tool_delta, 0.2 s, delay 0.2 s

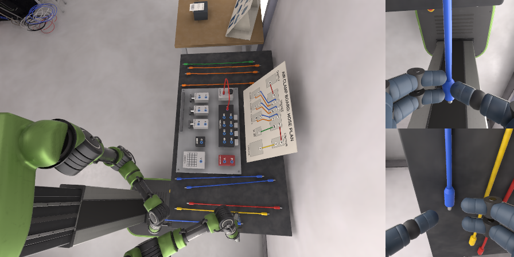R 111 1158 -136, 34 94 7, -6 -5 100, 24, tips 0 -21 130, 12 20 131, -12 20 131. L -349 1170 -114, -33 94 11, -20 5 -98, 4, tips 0 9 128, 12 -12 131, -12 -12 132. Base. Camera 2014, -11 94 33, 99 11 0

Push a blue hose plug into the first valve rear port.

R509501521500500498501t500500500i500501499m500500499 L500500500500500500496t500492496i500507496m500509495
